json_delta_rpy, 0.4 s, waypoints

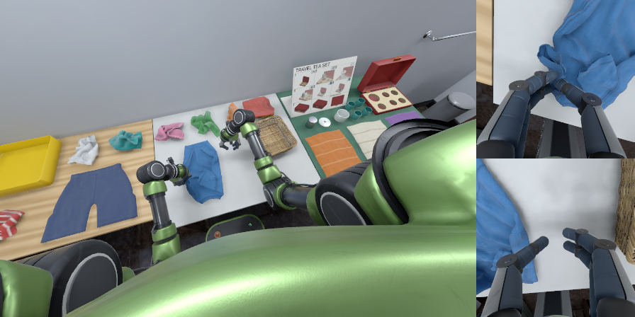R 534 -97 880, 0 -1 -100, -4 -100 1, 21, tips 0 -20 146, 12 19 146, -12 19 147. L 410 176 885, 8 8 -99, 22 -97 -6, 0, tips 0 5 146, 12 -5 147, -12 -7 148. Base. Camera 93 -16 1658, 42 -12 -90, -27 -96 0

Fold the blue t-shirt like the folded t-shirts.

{"right": {"thumb": {"thumb_x": 0.0, "thumb_y": -0.3, "thumb_z": 0.1}, "index": {"index_x": 0.0, "index_y": 0.1, "index_z": 0.6}, "middle": {"middle_x": 0.0, "middle_y": -0.4, "middle_z": 0.3}}, "left": {"position": {"x": 2.5, "y": -59.0, "z": -7.0}, "rotation": {"roll": 7.2, "pitch": 1.8, "yaw": -13.9}, "thumb": {"thumb_x": 0.0, "thumb_y": -30.7, "thumb_z": -20.3}, "index": {"index_x": 0.0, "index_y": 21.8, "index_z": -12.7}, "middle": {"middle_x": 0.0, "middle_y": 25.9, "middle_z": -13.8}}}
